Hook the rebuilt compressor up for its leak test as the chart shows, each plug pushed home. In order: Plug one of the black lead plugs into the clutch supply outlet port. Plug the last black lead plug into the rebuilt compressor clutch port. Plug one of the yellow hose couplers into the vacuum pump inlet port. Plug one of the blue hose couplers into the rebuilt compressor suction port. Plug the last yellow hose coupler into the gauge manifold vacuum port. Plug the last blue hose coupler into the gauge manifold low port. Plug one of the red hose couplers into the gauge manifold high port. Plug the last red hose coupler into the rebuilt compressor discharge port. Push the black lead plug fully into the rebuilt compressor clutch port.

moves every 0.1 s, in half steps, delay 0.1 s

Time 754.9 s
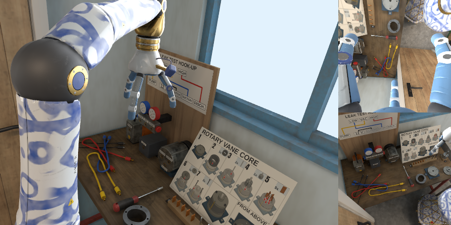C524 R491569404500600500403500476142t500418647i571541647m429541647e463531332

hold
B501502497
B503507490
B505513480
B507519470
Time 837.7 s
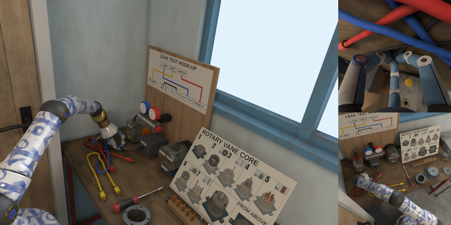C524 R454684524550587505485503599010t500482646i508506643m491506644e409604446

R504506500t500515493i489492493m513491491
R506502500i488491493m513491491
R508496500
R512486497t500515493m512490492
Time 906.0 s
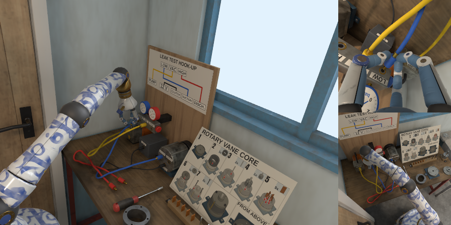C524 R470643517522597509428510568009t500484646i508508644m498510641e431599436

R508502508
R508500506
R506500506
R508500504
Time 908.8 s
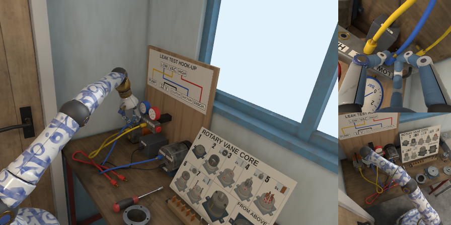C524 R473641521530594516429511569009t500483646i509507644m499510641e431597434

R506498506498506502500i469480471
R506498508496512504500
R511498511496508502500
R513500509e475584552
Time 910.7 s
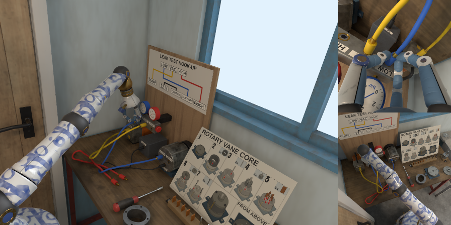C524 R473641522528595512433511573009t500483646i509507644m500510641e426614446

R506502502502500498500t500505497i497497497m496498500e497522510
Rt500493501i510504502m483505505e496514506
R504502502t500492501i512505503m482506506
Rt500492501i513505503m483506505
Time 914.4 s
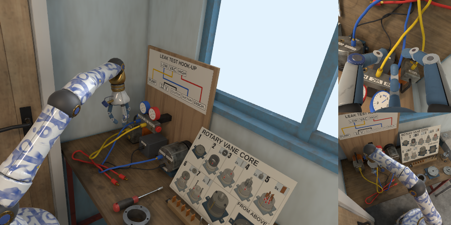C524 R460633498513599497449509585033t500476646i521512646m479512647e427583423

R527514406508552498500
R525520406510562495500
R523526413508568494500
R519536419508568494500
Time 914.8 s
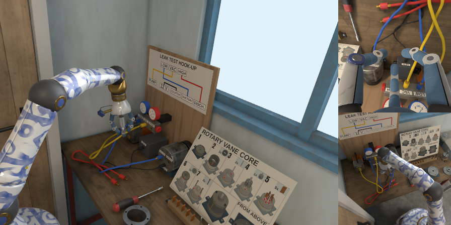C524 R466636479515599499482504598033t500476646i521512646m479512647e423571406

R516544425508568494500
R512554431506568492500
R509566439503568490500
R507578446501564490500
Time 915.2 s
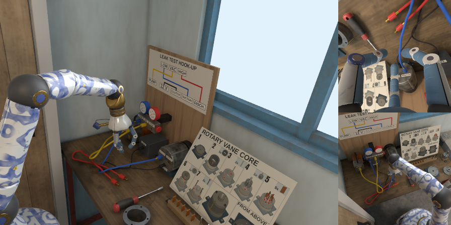C524 R469644464519598497527498596033t500476646i521512646m479512647e417566397

R505584452501558490500
R504580468502544492500
R501568482500528496500
R500552492500514498500
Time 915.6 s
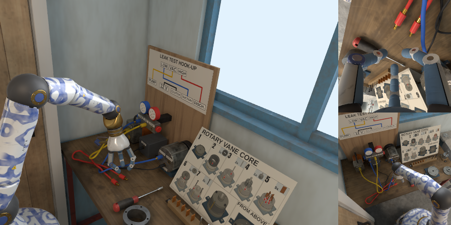C524 R471663452524596489569492572033t500476646i521512646m479512647e417566399

R500538498
R500518498
R500504500
hold
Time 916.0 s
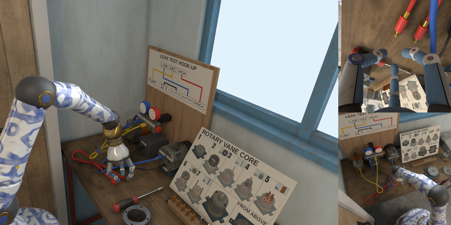C524 R471672451524596487573491568033t500476646i521512646m479512647e419568402

R500500500
R500502500
R494514500500498500500
R488528503500496500500
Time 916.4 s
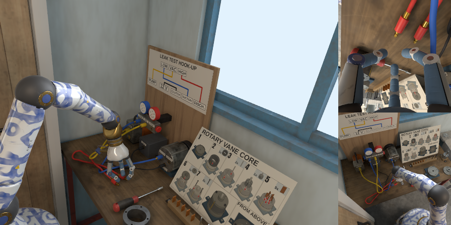C524 R471672451524596487573491568033t500476646i521512646m479512647e419568402

R482532509500494500500
R477530517500492500500
R473522522500492500500
R473514522500494500500
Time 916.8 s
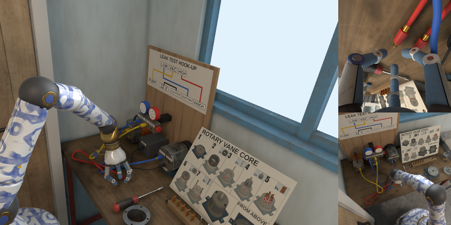C524 R467679453524596488570491571033t500476646i521512646m479512647e420569405

R475508521
R477508519
R483510515
R489512511
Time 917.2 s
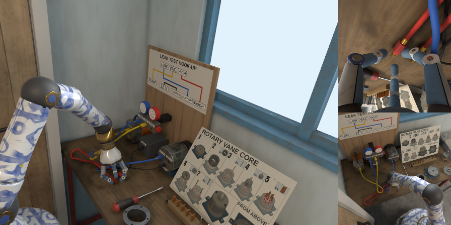C524 R463681457525596488568491573032t500476646i521512646m479512647e419570408

R492512506
R496512502
hold
hold
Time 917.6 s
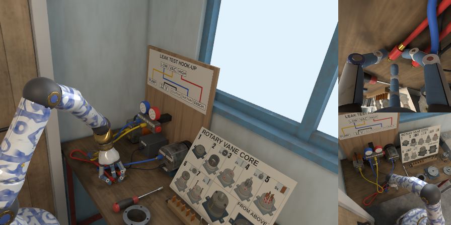C524 R460683459525596488568491573032t500476646i520513646m479512647e419571410

Ri502499501
hold
R500500500500498500500i503499501
R500498502500496502500
R498494504502492504500i503499501
R494494508504488506500i503499501
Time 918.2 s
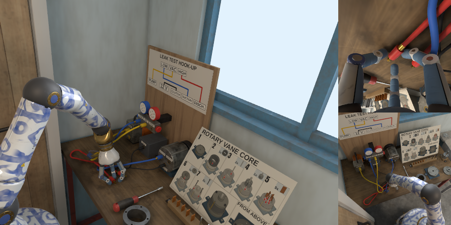C524 R460683460524596489567491574032t500476646i520512646m479512647e420571410

R491498511506484508500
R491502511506484508500
R490504509504484506500i501500500
R492506506504488506500
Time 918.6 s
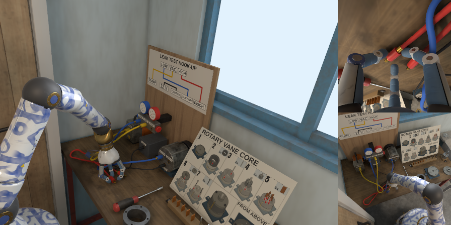C524 R459683462520598496559491580033t500476646i522511647m479512647e420571407

R494506504
R498504500500498502500i501500500
hold
R498502500500500500500i502500500
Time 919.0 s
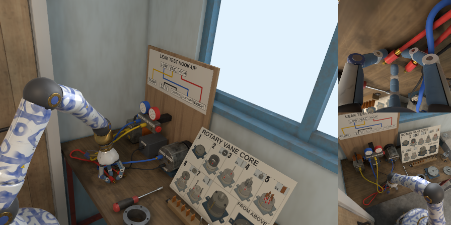C524 R458684463518598498555491583032t500476646i521512647m479512647e421571407

hold
Rt500502501i499499501m503499500
R498504502t500504501i496498501m505497500
R496504502t500505500i496497500
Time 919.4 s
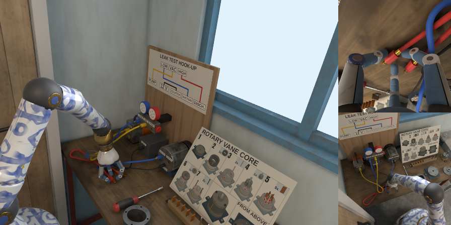C524 R457684463518598499555491583032t500476646i521512646m479512647e421570407

R496506502t500506500i495496500m505497500
R496506502t500499500i495496500m505497500
R498506502i495495500m505497500
Rt500498500i495495499m500500499
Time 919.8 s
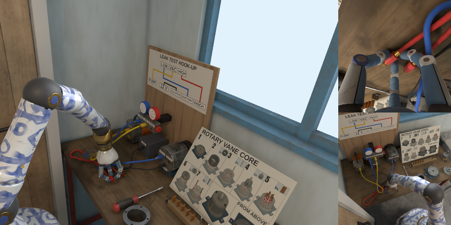C524 R457684463518598499555491583021t500481647i515511648m485509647e421571407

Ri495495499
R500506498498500498500i495495499
R498508498493500490500i495495499
R498510500487500483500i495494499
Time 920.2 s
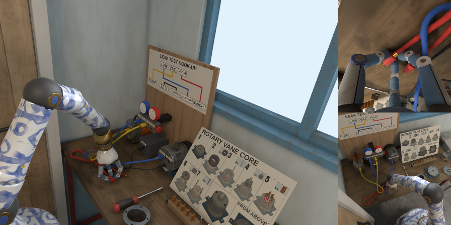C524 R456684464518598498555491583019t500479646i511509648m485509646e421571407

R496510500483500475500i495494499
R498512500480500471500i496494499
R500512498487500479500i496493499
R502510498i496493499
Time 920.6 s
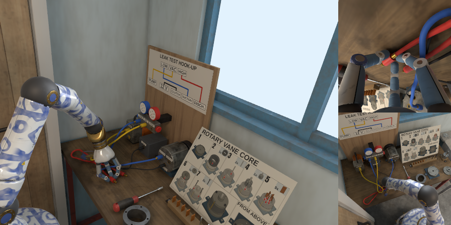C524 R456684464534593488553492584015t500480646i505508647m485509646e416572413

Ri496493499
Rt500501500i497493497m503498499
Rt500505498i494491494m507496497
Rt500508497i490489491m511494494
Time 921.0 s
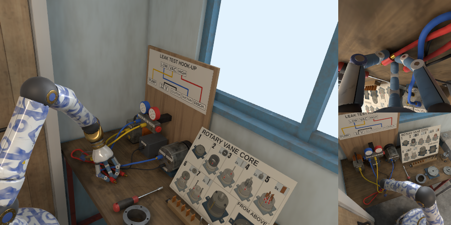C524 R456684464537592486553492585014t500480646i503507648m485509646e415573415

Rt500508497
Rm508495496
R504506498i491491493m507496497
R502500500502502500500t500504499i498495496m502498499
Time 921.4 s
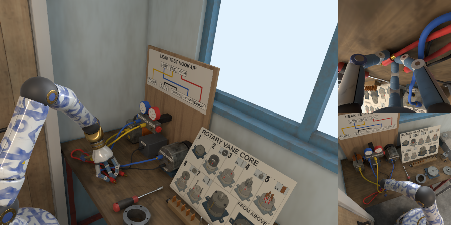C524 R456684464537592486553492585010t500481645i502507647m489507645e415573415

R502494502502504502500t500499501i510502499m495502501
R504492500504508506500t500496501i517506500m490505502
R504494498506510508500t500496501i518506501m490505502
R508496494509512510500t500496500i517505501
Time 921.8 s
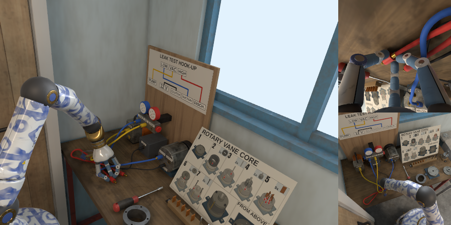C524 R456683464534593486556492583018t500479646i508509645m485509646e416572414

R510498491509514510500t500498500i513503500m498501500
R510500491506514508500i509502500
R508502494504510506500
R506504496
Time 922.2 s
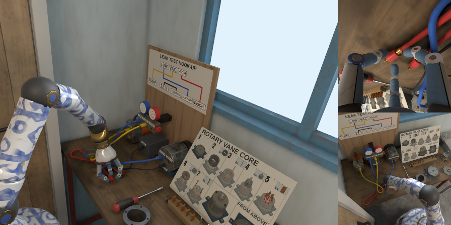C524 R457683462527596489564491577036t500475647i526513646m479512647e418571411

Ri499501501
Ri497500501
Ri496500501
R502504498i495500501
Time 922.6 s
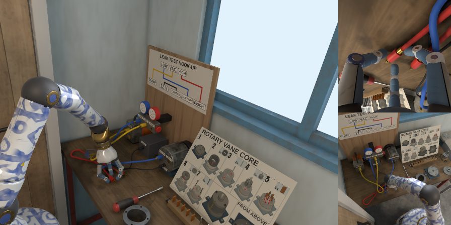C524 R458683462525596490565491575036t500475647i527513646m479512647e418571411

Ri495500501
Ri496500501
Ri496500500
hold
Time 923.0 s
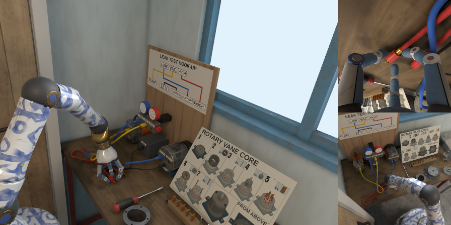C524 R458683462525596490565491575034t500475647i523512647m479512647e418571410

hold
hold
Ri499501500
hold
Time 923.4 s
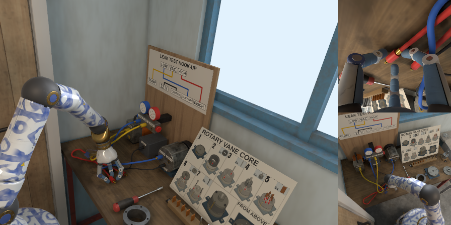C524 R458683462525596490565491575032t500475647i520512647m479512647e418571411

hold
R502502500500510500500t500504500i496498500m503498500
R502504500500516502500t500505500m504498500
R502504500498516500500t500505500i496498500m504498500
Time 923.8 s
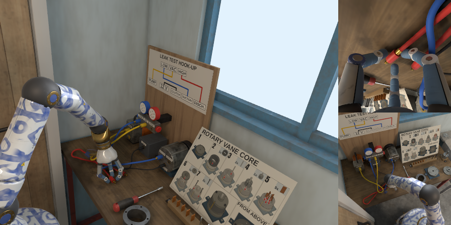C524 R458683462525596489568491573028t500477647i519511646m481511647e418572411

R502506500498512500500t500505500i496498500m504498500
R502506500t500501500i500501500m504497500
R502508498t500499500m504497500
Rt500504499i496498499m504497498
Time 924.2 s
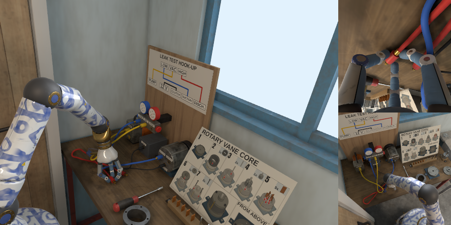C524 R458684462524596487573491568022t500480647i517509646m484509647e419572412

Rt500508497i492496497m508495495
Rt500510496i488494495m511493493
Rm509494495
hold
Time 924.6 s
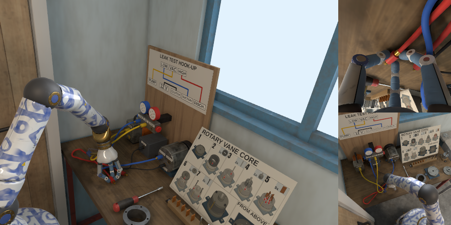C524 R458684462524596487573491568017t500481646i515509646m489508645e419572412

hold
Rt500517492i481488489m515489490
R504504500t500527484i470482476m526482478
Rt500532479i465479469m530480471
Rm526480474
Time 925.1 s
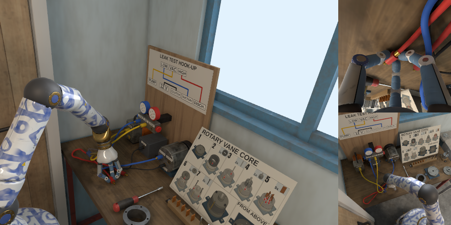C524 R458684462523596487573492568012t500482646i512509645m495508642e419572412

Ri468479471
Rm521479476
hold
hold
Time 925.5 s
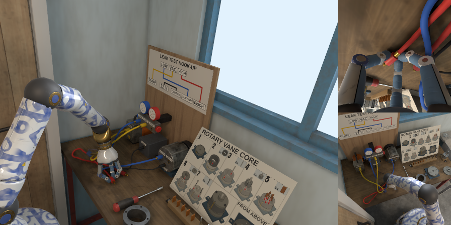C524 R458684462524596487573492568011t500483645i511509644m500509641e419573412

hold
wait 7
R504496498
R508488496
R514476491500496500500
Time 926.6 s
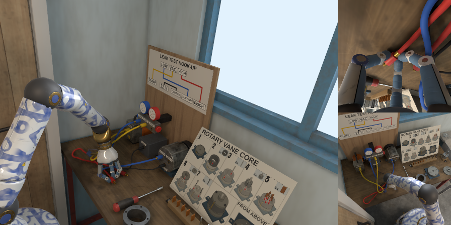C524 R458684461524596487573492568011t500483646i511509644m500509641e419572412

R521464487500488500500
R535454484500476500500
R547448485498464500500
R555448487498454502500
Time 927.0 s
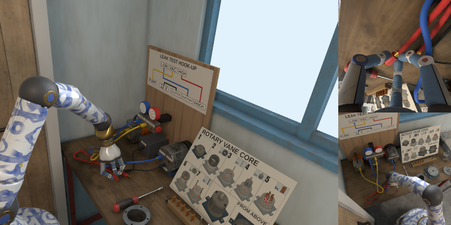C524 R463677459525596489565492575011t500482646i511509644m500509641e418569407

R560450493498448502500
R556450501498446500500
R549450513498444500500
R541452524498444500500
